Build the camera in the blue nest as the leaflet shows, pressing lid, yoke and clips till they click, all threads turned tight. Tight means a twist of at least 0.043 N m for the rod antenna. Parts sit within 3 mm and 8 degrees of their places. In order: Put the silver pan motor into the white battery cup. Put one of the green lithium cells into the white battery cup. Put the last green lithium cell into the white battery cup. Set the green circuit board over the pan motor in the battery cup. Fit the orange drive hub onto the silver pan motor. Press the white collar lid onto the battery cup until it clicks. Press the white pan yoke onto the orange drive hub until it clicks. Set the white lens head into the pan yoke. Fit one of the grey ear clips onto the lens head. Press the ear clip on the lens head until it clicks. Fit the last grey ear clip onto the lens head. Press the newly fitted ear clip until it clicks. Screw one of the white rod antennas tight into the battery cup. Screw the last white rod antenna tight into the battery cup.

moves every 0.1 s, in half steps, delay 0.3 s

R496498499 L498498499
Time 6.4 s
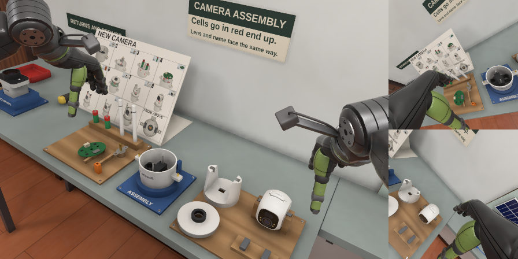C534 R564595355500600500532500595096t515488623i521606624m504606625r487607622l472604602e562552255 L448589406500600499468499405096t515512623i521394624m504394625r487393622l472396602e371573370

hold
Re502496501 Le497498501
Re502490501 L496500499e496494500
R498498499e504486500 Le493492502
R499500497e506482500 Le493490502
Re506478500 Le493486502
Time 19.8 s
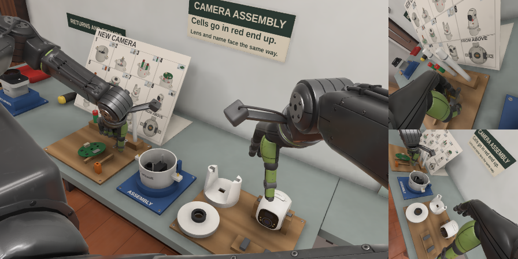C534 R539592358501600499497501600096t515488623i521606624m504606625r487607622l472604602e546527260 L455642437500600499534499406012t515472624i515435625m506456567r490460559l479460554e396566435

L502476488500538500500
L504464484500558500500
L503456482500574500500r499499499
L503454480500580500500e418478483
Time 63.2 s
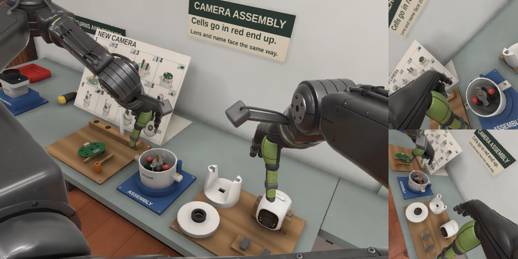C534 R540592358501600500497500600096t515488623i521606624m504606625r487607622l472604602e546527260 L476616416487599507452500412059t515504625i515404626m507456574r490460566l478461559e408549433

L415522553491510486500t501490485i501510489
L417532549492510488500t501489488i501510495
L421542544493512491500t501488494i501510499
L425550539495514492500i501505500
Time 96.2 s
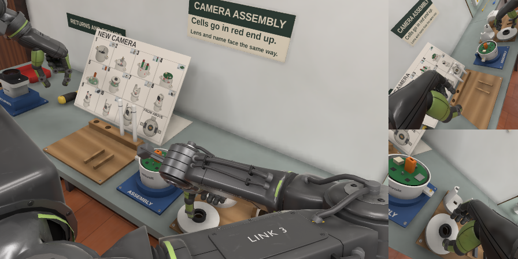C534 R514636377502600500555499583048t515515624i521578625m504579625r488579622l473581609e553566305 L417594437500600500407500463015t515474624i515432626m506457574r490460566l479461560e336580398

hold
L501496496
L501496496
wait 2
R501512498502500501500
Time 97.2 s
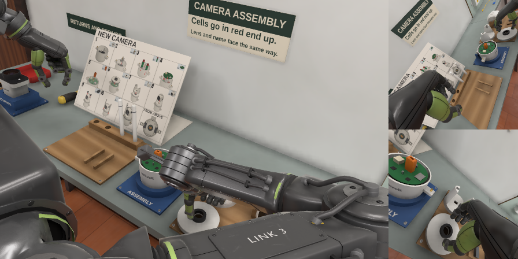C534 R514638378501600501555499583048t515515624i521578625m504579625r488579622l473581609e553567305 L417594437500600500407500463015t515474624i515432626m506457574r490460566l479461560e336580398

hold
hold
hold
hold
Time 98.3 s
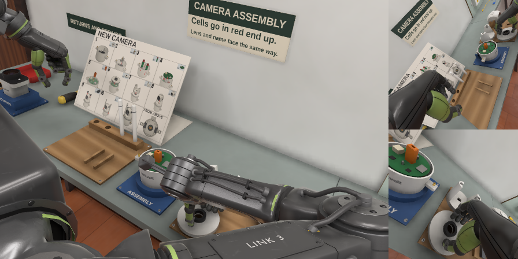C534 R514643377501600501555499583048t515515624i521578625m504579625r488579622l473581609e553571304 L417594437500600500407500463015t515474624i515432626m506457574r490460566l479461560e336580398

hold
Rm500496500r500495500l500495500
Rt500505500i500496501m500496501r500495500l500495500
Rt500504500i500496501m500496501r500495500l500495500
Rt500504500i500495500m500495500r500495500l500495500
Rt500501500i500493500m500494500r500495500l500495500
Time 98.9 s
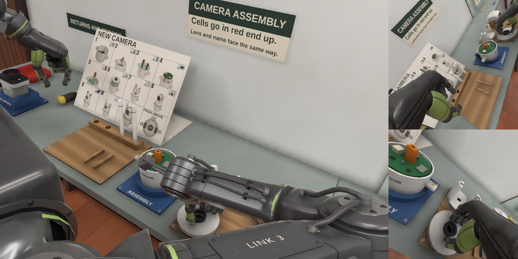C534 R514643377501600501555499583038t515520625i521574625m504575625r488574622l472576609e553571304 L417594437500600500407500463015t515474624i515432626m506457574r490460566l479461560e336580398

Rt500499500i500493500m500494500r500495500l500495500
Ri500498500m500495500r500495500l500495500
Ri500500499m500494499r500495500l500495500
Rt500503499i500498499m500499499r500494500l500494500
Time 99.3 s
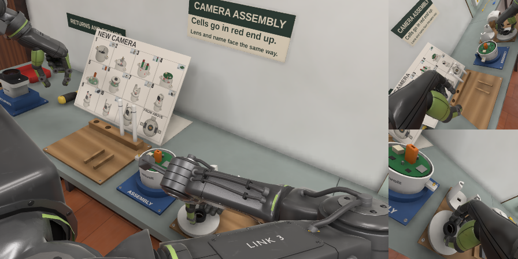C534 R514643377501600501555498583031t515523625i521570626m504569625r488569622l472570609e553571304 L417594437500600500407500463015t515474624i515432626m506457574r490460566l479461560e336580398

R499496497t501511498i500492498m500498499r500495500
R499476497t501518496i500489498m500497499
R501450498t501518496i500489498m500496499e503466497
R501430498m500495498e503450497 Le502502501
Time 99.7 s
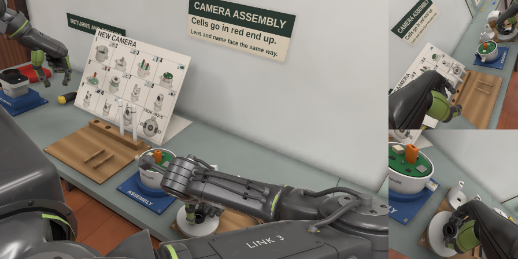C534 R514643377501600501555499583030t515521625i521567625m504565625r488561622l472563609e553571304 L417594437500600500407500463015t515474624i515432626m506457574r490460566l479461560e336580398

R499420497t501515497i499489497e499446497
R495414502
R489416511
R479424533
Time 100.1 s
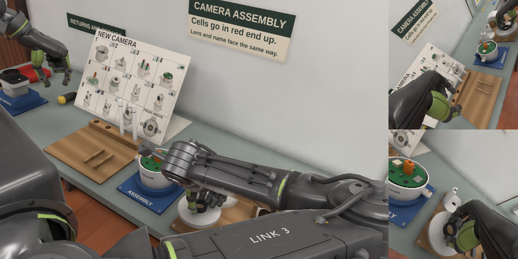C534 R514632377501600501555498583027t515523624i522566626m504566625r488559622l472561609e553565304 L417593437500600500407500463015t515474624i515432626m506457574r490460566l479461560e336580398

R465438551
R453456565499500497500e460470577
R442470572501500498500e450478586
R438484572e447492582
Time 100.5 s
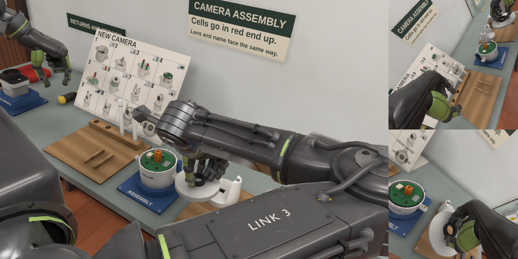C534 R511615382501600501555499583027t514523624i521565626m504565625r488559622l472561609e552555306 L418593437500600500407500463015t515474624i515432626m506457574r490460566l479461560e336581399

R435494569e444502577
R436498565e439504573
R440502560t503517496i499489497
R459516540t503519495i499488496
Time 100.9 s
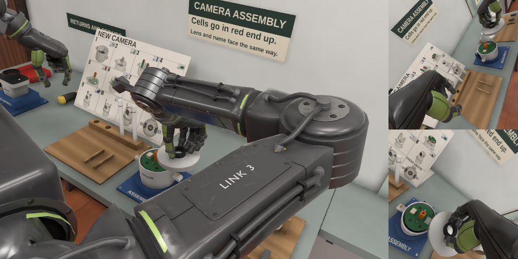C534 R498610398502600500555499583027t514523624i521565626m504565625r488559622l472561609e542551323 L417594437500600500407500463015t515474624i515432626m506457574r490460566l479461560e336580398

R479526520t503521494i499487496m501494498
R493520506t502519495i499488496
Rt502515497i499489497m500495499
hold
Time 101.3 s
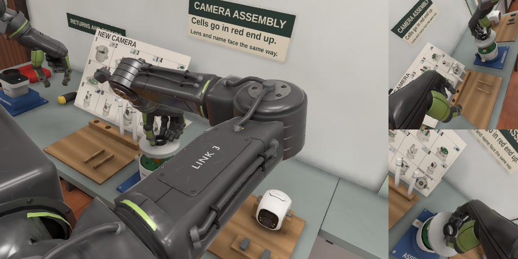C534 R488612409502600500555499583027t515523624i521565626m504565625r488559622l472561609e530553336 L417594437500600500407500463015t515474624i515432626m506457574r490460566l479461560e336580399

hold
R499498497504500501500
R499498497506498502500
R500500496
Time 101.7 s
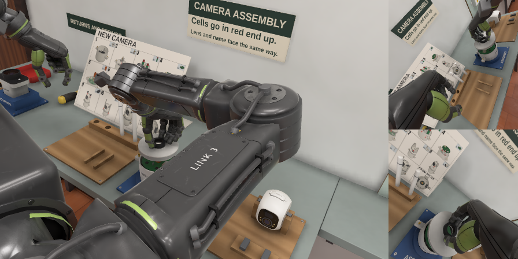C534 R487615410502600501555498583027t515523624i521566626m504565626r488559622l472561609e529554337 L418594437500600500407500463015t515474624i515432626m506457574r490460566l479461560e336580399

R501502496502500501500
R501504496
R501506496
R499514497
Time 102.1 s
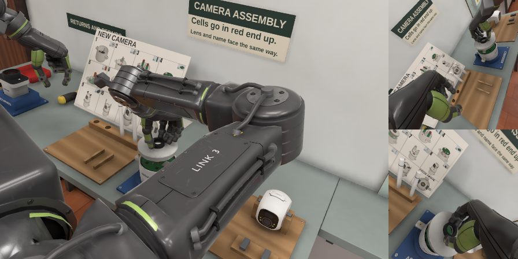C534 R486615411501600503555497584027t515523624i521565626m503565626r488559622l472561609e530555337 L417594437500600500407500463015t515474624i515432626m506457574r490460566l479461560e336580399

R499520497
R500522496t501516496m501496498
R501520496
R499512497
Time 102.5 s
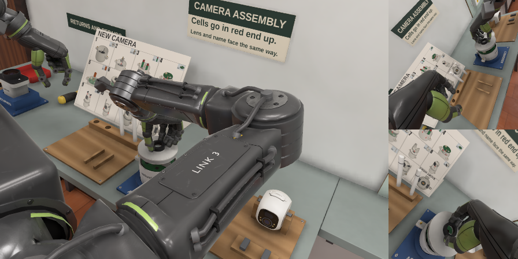C534 R486618411501600503555497584027t515523624i521565626m503565626r488559622l472561609e530556337 L417594437500600500407500463015t515474624i515432626m506457574r490460566l479461560e336580399

R499504497
hold
hold
R501498496501500503500
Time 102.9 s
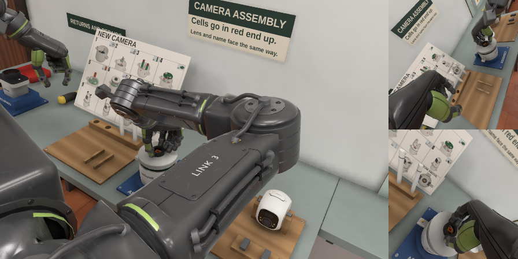C534 R486621411501600504555497584027t515523624i521566626m504566625r488559622l472561609e530559337 L418594437500600500407500463015t515474624i515432626m506457574r490460566l479461560e336580399

R503498497502500505500
hold
R501500498
R499502497
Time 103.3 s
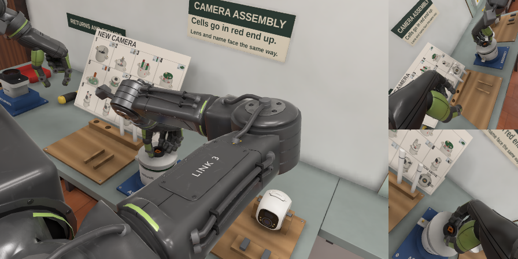C534 R487622411499600504555497584027t515523624i521566626m504566625r488559622l472561609e530560337 L417594437500600500407500463015t515474624i515432626m506457574r490460566l479461560e336580399

R499504497e497496503
R499506497
R499508497
hold
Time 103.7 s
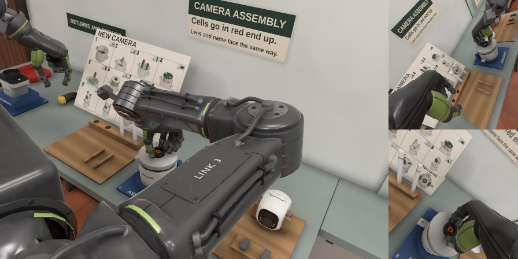C534 R487622411498600504555497584027t515523624i521566626m504566625r488559622l472561609e531560337 L417594437500600500407500463015t515474624i515432626m506457574r490460566l479461560e336580399

hold
hold
R500502496
R501508498
